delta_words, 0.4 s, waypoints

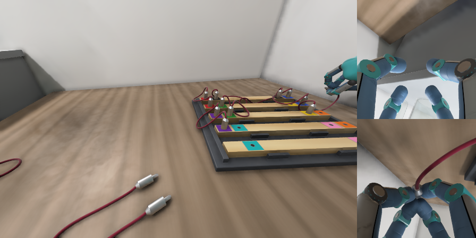R 491 125 398, 23 72 65, -75 -30 59, 2, tips 0 -10 120, 14 0 122, 0 5 116, -4 0 116. L -479 -13 272, -26 82 51, 21 56 -80, 34, tips 0 24 123, 24 0 123, 0 -24 123, -24 0 123. Base. Head -3 32. Camera 199, 0 52 85, 100 0 0

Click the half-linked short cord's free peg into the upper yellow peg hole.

R left 30 up 40 near 20 tipnear 21 ccw 31 tipright 25 close 2t500528473i458500452m500469466r530500466 L right 0 tipaway 0 open 1t500500500i500500500m500500500r499500501 B500500501
